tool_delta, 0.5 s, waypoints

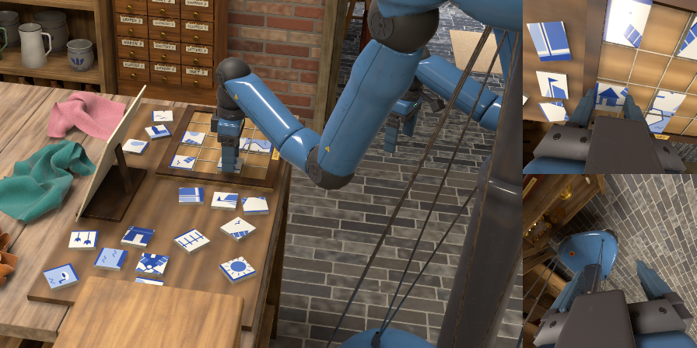R 394 922 1554, 0 100 0, 57 0 82, 94. L -27 924 1428, 0 100 0, 14 0 99, 54. Base. Camera 983, 3 56 83, 100 -5 0

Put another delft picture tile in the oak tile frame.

R500500500 L500500508500500500490 B500500500
